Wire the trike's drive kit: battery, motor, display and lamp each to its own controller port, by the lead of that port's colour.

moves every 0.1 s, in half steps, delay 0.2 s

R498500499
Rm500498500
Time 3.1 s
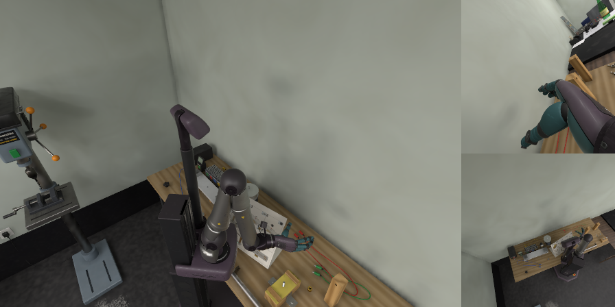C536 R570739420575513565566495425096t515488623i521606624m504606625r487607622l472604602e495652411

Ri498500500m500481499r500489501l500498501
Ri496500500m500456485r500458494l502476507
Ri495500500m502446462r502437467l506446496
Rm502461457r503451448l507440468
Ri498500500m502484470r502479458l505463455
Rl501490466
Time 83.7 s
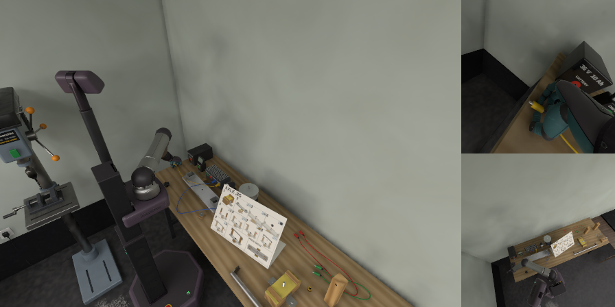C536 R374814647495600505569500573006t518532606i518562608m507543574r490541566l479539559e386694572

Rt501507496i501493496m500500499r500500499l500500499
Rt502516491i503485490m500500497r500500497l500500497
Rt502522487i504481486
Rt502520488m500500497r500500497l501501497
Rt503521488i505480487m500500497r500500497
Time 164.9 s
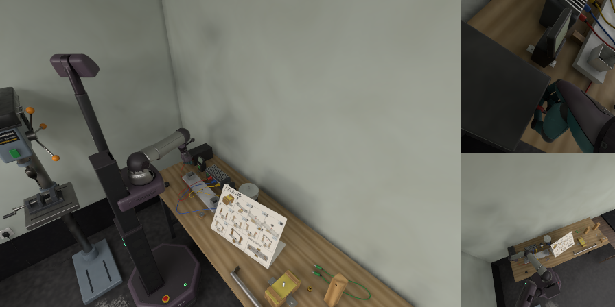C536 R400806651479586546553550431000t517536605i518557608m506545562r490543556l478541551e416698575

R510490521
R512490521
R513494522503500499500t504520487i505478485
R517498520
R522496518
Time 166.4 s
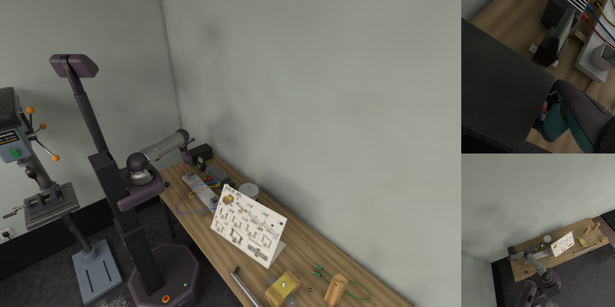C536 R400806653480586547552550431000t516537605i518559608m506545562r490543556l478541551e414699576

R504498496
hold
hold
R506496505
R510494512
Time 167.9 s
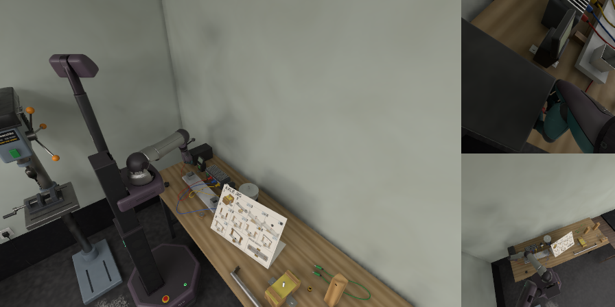C536 R401805652480586546552550431000t515537605i518558608m506545562r490543556l478541551e415700576

R512496526
R514500525
R519500521
R521498515
R521490513t506517490i505476483
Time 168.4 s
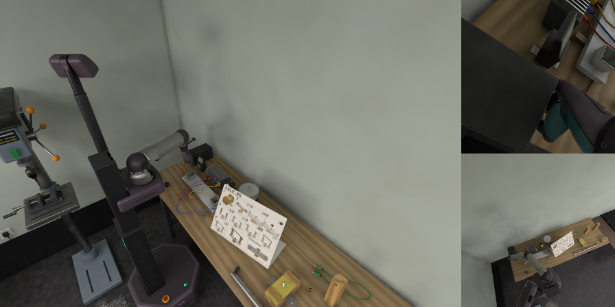C536 R401806654480586546552550430000t514538603i518560609m506545562r490543556l478541551e414700576

R519486512
R513488506
R506494501
R504496496
R502498492
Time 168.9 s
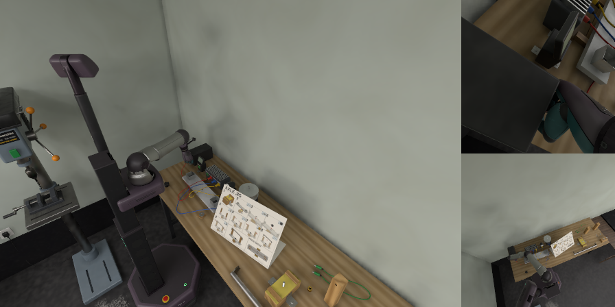C536 R402806654480586547552550431000t514539603i518560609m506545562r490543556l478541551e414700576

hold
hold
hold
hold
Rt503510496i502487493
R500498500t499500500i500499500
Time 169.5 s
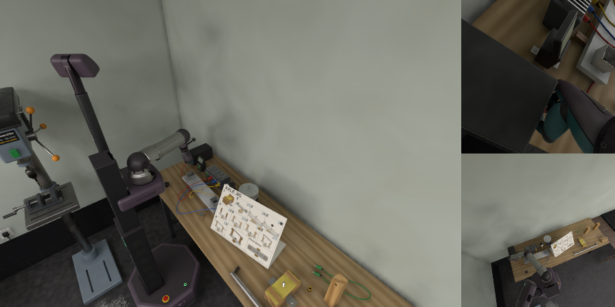C536 R402806653480586547552550431000t515537603i519558609m506545562r490543556l478541551e415699575

Rt500498501i500502500
Rt500496501i499503499
Rt501493501i499506498m500499503r500499502l500499501
Rt502492502m500498507r500497503l501497503
Rt502496501i499503499m500499508r500498506l500498505
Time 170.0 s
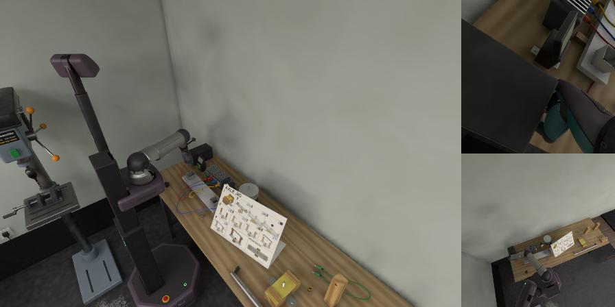C536 R402806653480586547553550431005t515534604i518562609m506545562r490543556l478541551e415699575

Rt502499501m500500506r500499504
Ri500499500m500500505l500500502
R502496496m500500503r500500502l501500502
R503490495
R504482488r500500502
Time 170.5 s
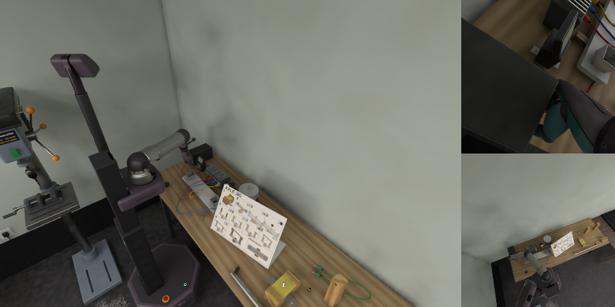C536 R402806653480586547553550431011t517528606i517566608m506543573r490540561l478539556e415699575

R507466477501500498500m500500501r500500502l500500502
R511450465500502496500r500500502
R513434446502502487500r500500502
R516424428504504479500
R516418410504506469500
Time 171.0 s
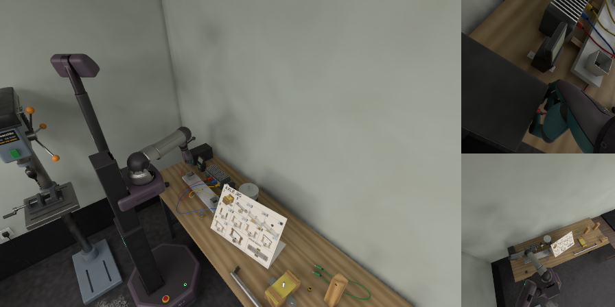C536 R403802651480586547553550431011t517529606i517565608m506543574r490540565l479539559e418695574

R519414400506506461500
R523414395505506458500
R530416396506504456500
R538418401506502456500
R547420405506500456500
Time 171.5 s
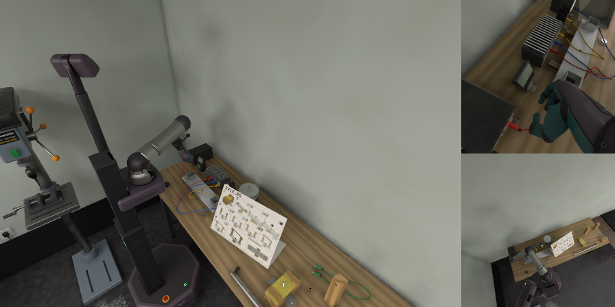C536 R408784632503586551561539431011t517529606i517565608m506543574r490540566l479539559e420672568

R556422410504498457500
R565424414503496459500
R573428420500494460500
R582432425500492460500
R591436429497490461500e499452462
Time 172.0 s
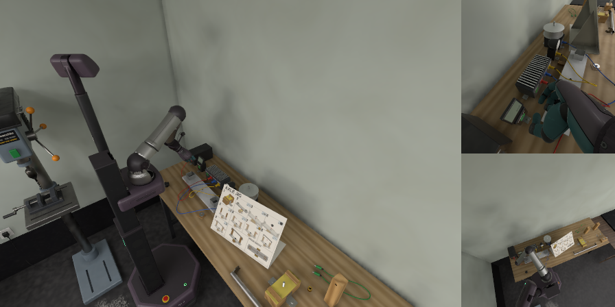C536 R419768614527580554571521433011t517529606i517565608m506543574r490540566l479539559e416654562

R599438431494488463500
R606442432491484464500
R608446431489482468500
R608448431487480469500
R609450429486478470500
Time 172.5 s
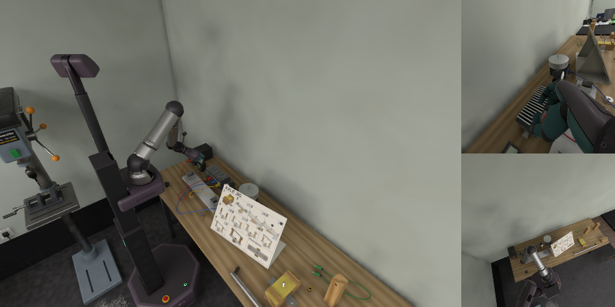C536 R440755600542572555580499440011t517529606i517565608m506543574r490540566l479539559e416643554

R610452428483476471500
R611456426483476471500
R610458423482476473500
R610460423480474472500
R611462421479474474500
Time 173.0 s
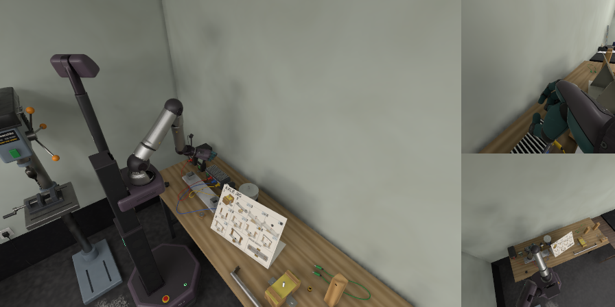C536 R460746588547569555586479453011t517529606i517565608m506543574r490540566l479539559e418636543

R611464421479474474500
R606466423482476473500
R598466428484478474500
R577474445488482479500
R554480460492488485500
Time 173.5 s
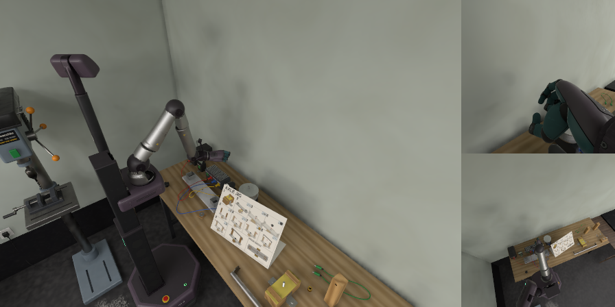C536 R483739573550568554586457473011t517529606i517565608m506543574r490540566l479539559e422633532

R530488477496494491500
hold
hold
hold
hold
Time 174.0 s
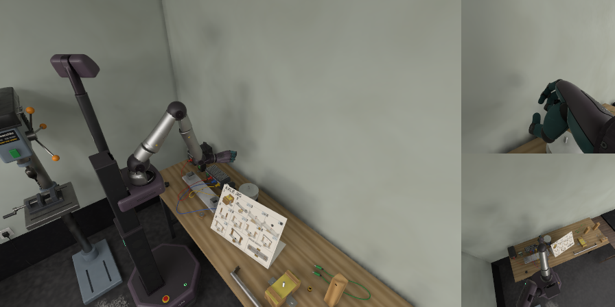C536 R495735565552566554583447483011t517529606i517565608m506543574r490540566l479539559e425633527

B500498500
B500493500
B500485500
B501476500
B501468500
R503500495 B501461500
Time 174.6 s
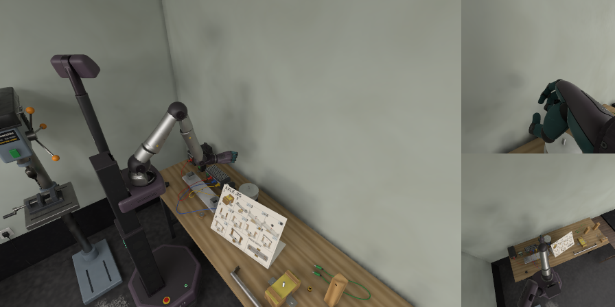C536 R497735562553566554583447483011t517529606i517565608m506543574r490540566l479539559e427633525

B501454500
B501448500
B501443500
B501439500
B501435500
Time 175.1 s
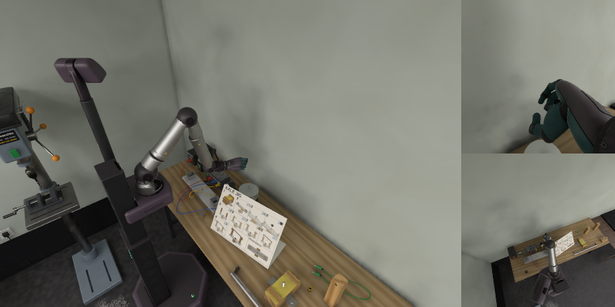C536 R513735543553566554583447483011t517529606i517565608m506543574r490540566l479539559e442633507

B501432500
B501430500
B501429499
B501429499
B502430500
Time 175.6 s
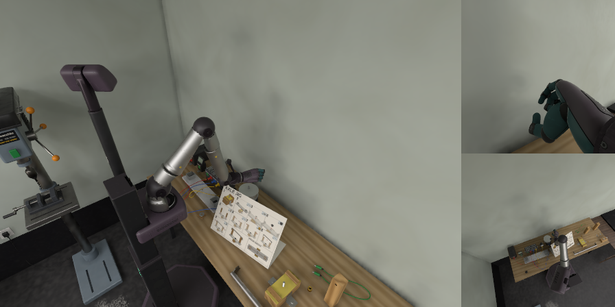C536 R536735514553566554583447483011t517529606i517565608m506543574r490540566l479539559e464633480

B502432500
B501435500
B501439500
B501443500
B501448500
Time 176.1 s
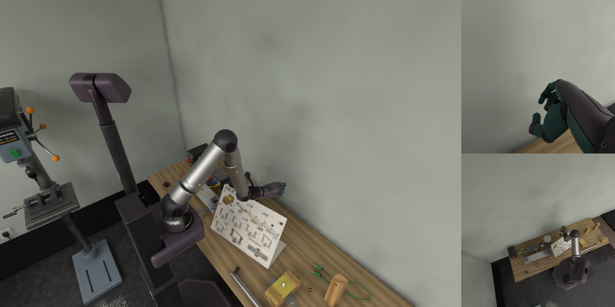C536 R559735485553566554583447483011t517529606i517565608m506543574r490540566l479539559e488633451

B501454500
B501461500
B500468500
B500476500
B500484500
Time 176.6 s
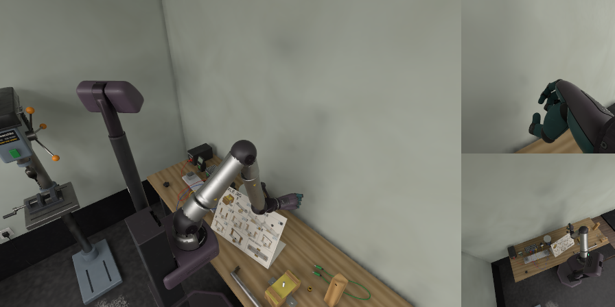C536 R574735467553566554583447483011t517529606i517565608m506543574r490540566l479539559e505633430

B500492500
hold
hold
hold
hold
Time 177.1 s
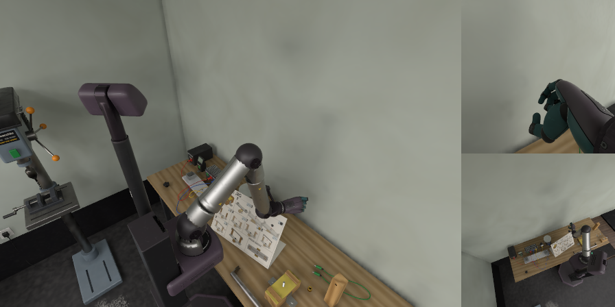C536 R579735461553566554583447483011t517529606i517565608m506543574r490540566l479539559e510633423

R500500496t500499501i500501500
R507502490496498500500
R517506479491496500500
R536514460484492501500
R553526439476488504500
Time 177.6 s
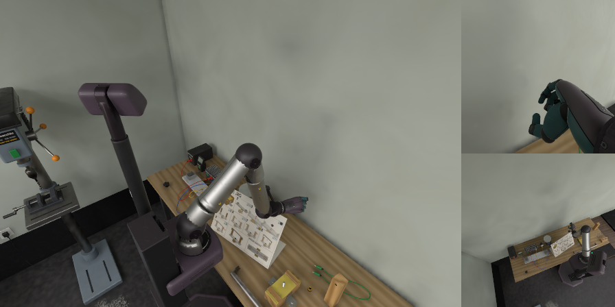C536 R579735461552566554583447484012t517528607i517566608m506543574r490540566l479539559e510633424

R564544427470484505500
R566560421467480508500
R562578421468478511500
R555590425469474513500
R550596427469474513500
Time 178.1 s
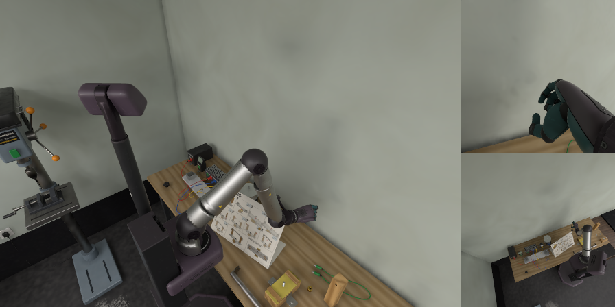C536 R589742450546575547585448500012t517528607i517566608m506543574r490540566l479539559e515636419

R546600427468472515500
R538600428468472515500
R531602428470472516500
R522604428470472516500
R516604428470470516500
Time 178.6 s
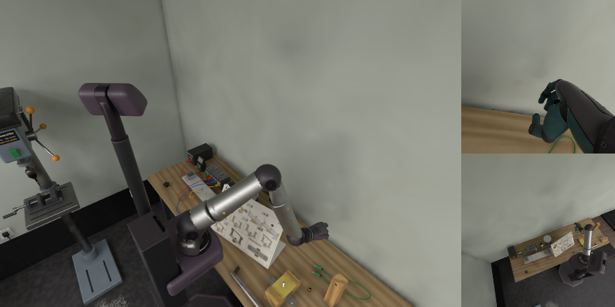C536 R600764434529589534587461529012t517528607i517566608m506543574r490540566l479539559e526648411

R509606428470470516500e538578479
R502606429469470518500e534582486
R495608430469470518500e530584493
R491606433470470519500e527586496
R488598438471472517500
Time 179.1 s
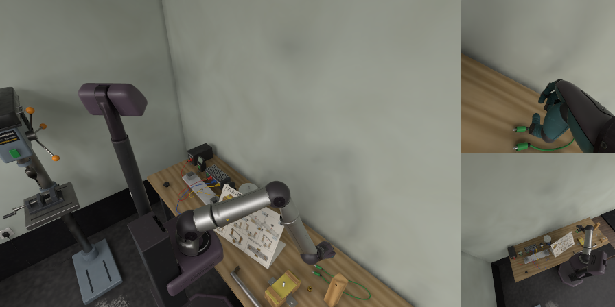C536 R602786419512598519582480554012t517528607i517566608m506543574r490540566l479539559e534664405

R488584447474476516500
R492554467
R495526484490492506500
hold
hold
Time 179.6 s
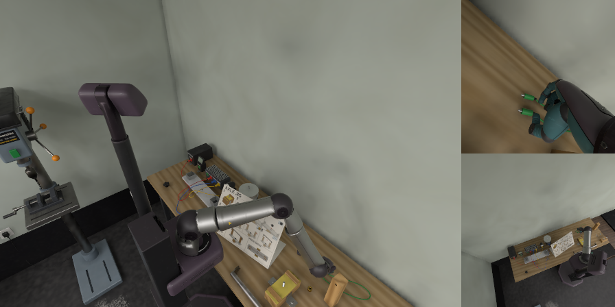C536 R601804407499600503573499569012t517528607i517566608m506543574r490540566l479539559e539679405

hold
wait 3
R496498503
hold
hold
hold
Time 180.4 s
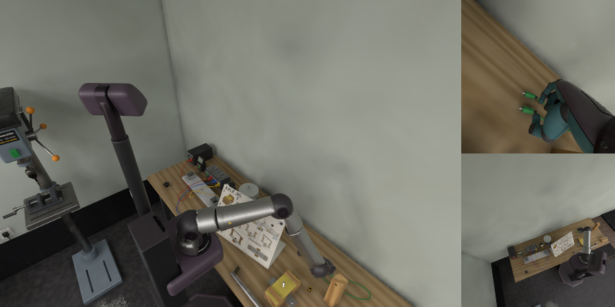C536 R600804407498600501572500569012t517528607i517566608m506543574r490540566l479539559e539680406

hold
R497512501
R496526500501498498500
R496538500
R496542500501496498500
R495538502
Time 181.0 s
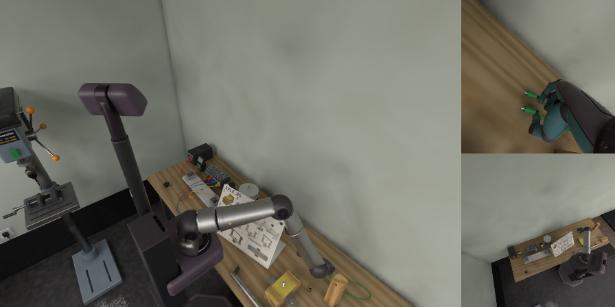C536 R600807407499600501572500569012t517528607i517566608m506543574r490540566l479539559e539681405

R495532502
R496522500
R496516498
hold
hold
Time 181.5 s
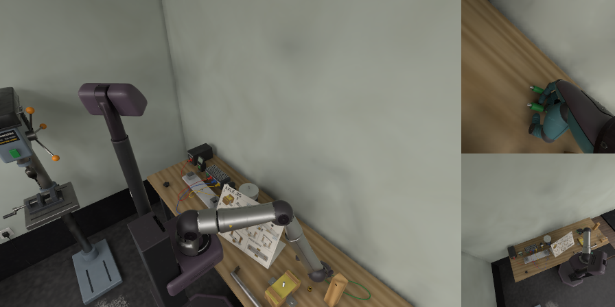C536 R599814408499600502571499570012t517528607i518566608m506543574r490540566l479539559e540688404

hold
R498500499t500505500i500495500
R497496501
hold
Ri500495500
Rt500501500
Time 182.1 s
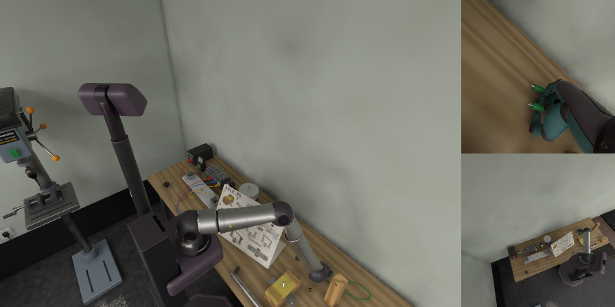C536 R600814407499600502571499570009t517530606i518564607m506543574r490540566l479539559e540689404

Rt500502500i500495500
Rt501506496i501493496m500500499r500500499l500500499
Rt502515491i503486491m500500497r500500497l501501498
R498498499t503521486i505481485m500500497l501501497
Rt503519488i504482487m500500497r500500497
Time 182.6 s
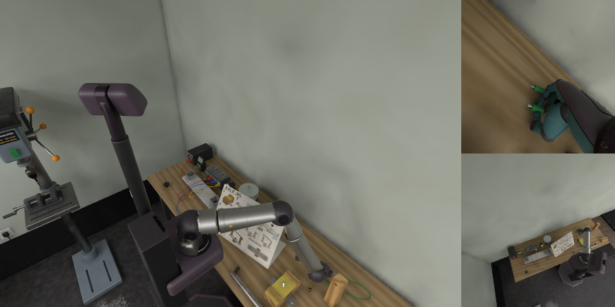C536 R599814408499600502571499570003t517533606i518558608m506543574r490540565l478539559e540688404

Rt503520489i504480487m500500497r500500497l500500498
Rm500500497l500500498
Rm500500497r500500497l500500498
Rm500500497l500501498
Rm500500497r500501497l500501498
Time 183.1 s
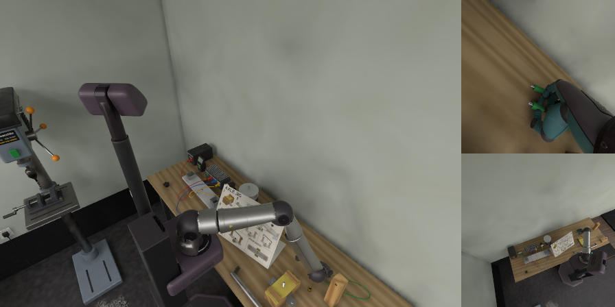C536 R599814408499600502571499570000t518536605i519558607m506543569r491540561l479540555e540688404

hold
R500492500i504479486m500501498l500501498
R499482502501502498500m500501498r499501499
R498458504504504497500
R497432505507508495500
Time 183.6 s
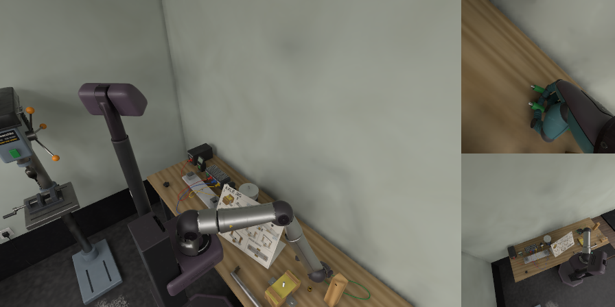C536 R600814408499600502571499570000t518536605i519558607m506544565r491541557l478541552e540688404

R499402511512512490500i504479485m500501499r500501499
R499380515518516487500
R500366522522520482500
R500360527527524478500
R498360530529528474500
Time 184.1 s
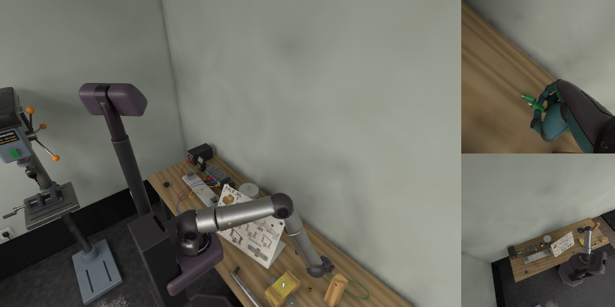C536 R600802409503600506574494567000t518536605i519558607m506545563r490542556l478542551e538675403

R498360535530530472500
R497358537528530471500
R499358538527528473500
R498358539527528473500
R497360537524528474500
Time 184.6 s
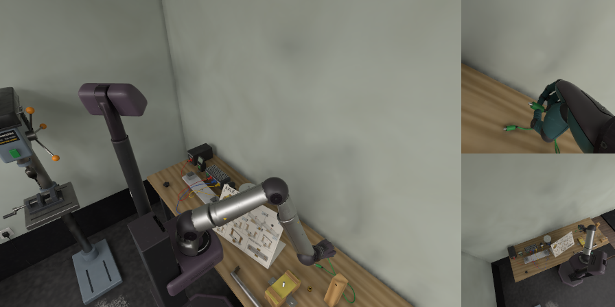C536 R601771416525594524582467547000t518536605i519558607m506545563r490543556l478542551e530654401

R497360537524528474500
R497360537523528476500
R498360535523528476500
R498360535522526478500
R498362535522526478500
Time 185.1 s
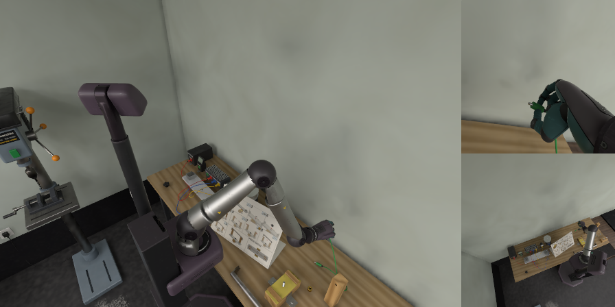C536 R602742424546583532581446522000t518536605i519558607m506545563r490543556l478542551e518637405

R496360536521526479500
R492360538520526479500
R488360541520524479500
R484362546517524479500
R479362550516522481500
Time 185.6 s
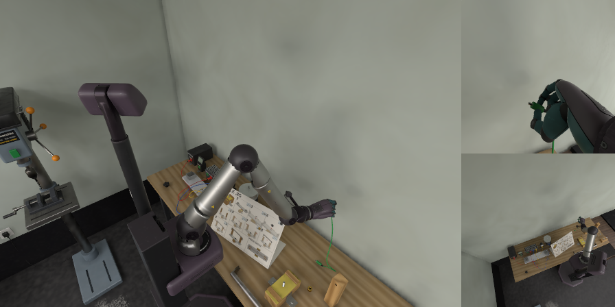C536 R603716431563570534574433501000t518536605i519558607m506545563r490543556l478542551e503623409

R475366555514520485500t502519490i505479484
R468372560513518487500
R463380564513518488500
R456388570512516490500
R452396574512516495500
